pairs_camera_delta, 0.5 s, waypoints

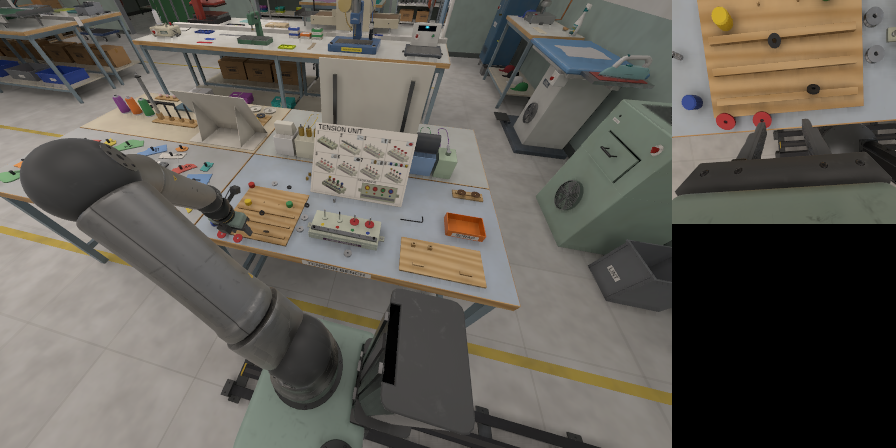R -343 25 841, 6 42 90, 97 19 -15, 51. Base. Camera 736, 0 -64 -77

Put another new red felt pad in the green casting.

position x=-45 y=+11 z=+14 rotation rx=+2.7 ry=+0.5 rz=-0.7
